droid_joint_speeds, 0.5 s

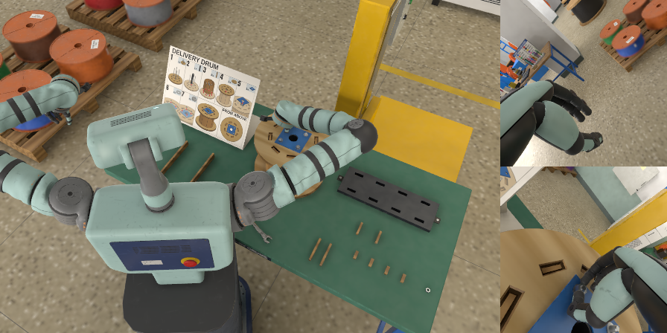R joints 86 87 -100 118 -148 68 -107, 468 -365 195, 0 0 -100, 91 -42 0, 4, tips 14 27 91, 15 50 92, 5 36 63. L joints 102 93 -87 125 122 -127 160, 398 376 348, 0 0 -100, -41 -91 0, 27, tips 13 -20 104, 18 -59 105, 3 -59 105. Torso joints 347. Base. Camera -466 -208 1289, 57 -1 -82, -3 -100 -1

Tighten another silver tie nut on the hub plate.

[0.14, -0.58, 0.00, -0.44, 0.04, 1.51, 0.95, 1.00, 0.005, 0.034, -0.021, 0.009, -0.035, -0.023, 0.000, 0.000, -0.010, 0.00, 0.00, 0.00, 0.00, 0.00, 0.00, 0.00, 0.67, 0.000, 0.000, 0.000, 0.000, 0.000, 0.000, 0.000, 0.000, 0.000, 0.000, 0.000, 0.000, 0.000]
